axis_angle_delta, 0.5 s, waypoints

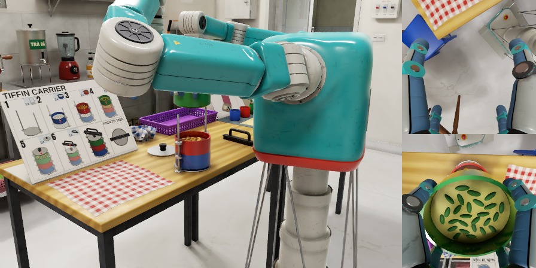R 397 -62 258, 0 0 -100, 86 51 0, 114, tips 0 -62 124, 64 0 124, 0 65 123, -63 0 123. L 336 287 324, 0 -1 -100, 1 -100 1, 126, tips 0 73 123, 73 0 123, 0 -73 123, -73 0 123. Base. Camera -107 1008 469, 39 -88 -29, -91 -41 0

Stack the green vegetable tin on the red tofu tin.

right position: 0.0 -0.1 -6.3; rotation: 0.54 0.84 -0.04 0.7; gripper: 9.9; thumb: 0.0 4.6 -0.5; index: -7.2 0.4 -2.1; middle: 0.2 -7.2 -1.9; ring: 6.8 0.4 -2.0
left position: 0.0 0.0 0.0
base: 0.0 0.0 0.0
